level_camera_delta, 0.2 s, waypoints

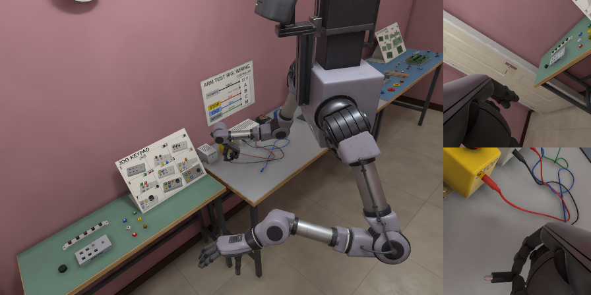R -78 1012 1281, -22 91 -35, 78 38 50, 0, tips 14 38 108, 21 52 110, 5 43 68, -11 41 61, -27 38 55. L -103 803 501, -42 86 -28, 90 37 -24, 96, tips 15 12 123, 26 -105 124, 5 -106 125, -16 -106 122, -40 -102 103. Base. Camera 1067, -7 58 81, 99 12 0

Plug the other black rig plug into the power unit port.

R489505496498504502500t502504498i499495497m500501499r500500499l500500500 L500500500500500500500
